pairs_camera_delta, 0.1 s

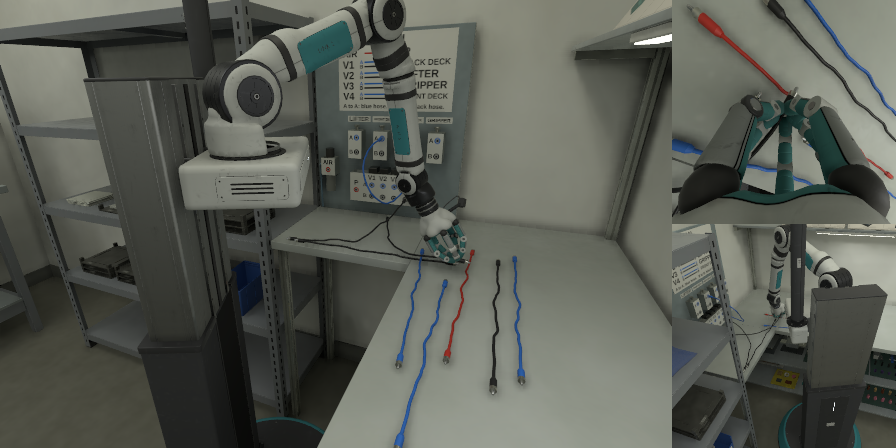R 339 90 1045, 52 84 15, -55 47 -69, 8, tips 0 -11 145, 11 -3 145, 7 9 145, -6 12 146, -12 -6 146. Base. Camera 530, -2 -93 -37

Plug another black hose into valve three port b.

position x=-7 y=-26 z=-7 rotation rx=+0.0 ry=+0.0 rz=+0.1 grip=+2 thumb thumb_x=+0 thumb_y=-2 thumb_z=+1 index index_x=+1 index_y=+0 index_z=+1 middle middle_x=+1 middle_y=+1 middle_z=+1 ring ring_x=-2 ring_y=-3 ring_z=+0 little little_x=+0 little_y=+3 little_z=+1
